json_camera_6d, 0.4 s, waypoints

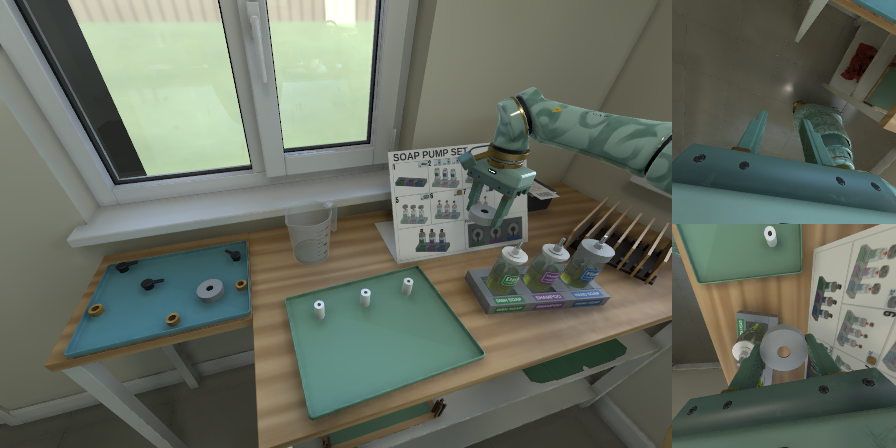R 329 -24 616, 0 80 60, -42 -54 72, 58. L -496 239 224, -1 80 60, 92 -24 32, 46. Base. Head -24 37. Camera 552, 0 -80 -60
{"right": {"position": [0.329, -0.024, 0.616], "rotation": [-0.906, 0.255, -0.338, -0.423, -0.544, 0.725], "gripper": 0.058}, "left": {"position": [-0.496, 0.239, 0.224], "rotation": [-0.403, -0.555, 0.727, 0.915, -0.239, 0.325], "gripper": 0.046}, "base": [0.000, 0.000, 0.000], "head": [-0.421, 0.648]}

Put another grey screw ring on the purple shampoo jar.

{"right": {"position": [0.329, -0.024, 0.616], "rotation": [-0.906, 0.255, -0.338, -0.423, -0.544, 0.724], "gripper": 0.048}, "left": {"position": [-0.495, 0.239, 0.223], "rotation": [-0.403, -0.557, 0.726, 0.915, -0.239, 0.325], "gripper": 0.046}, "base": [-0.026, -0.050, -0.148], "head": [-0.420, 0.648]}
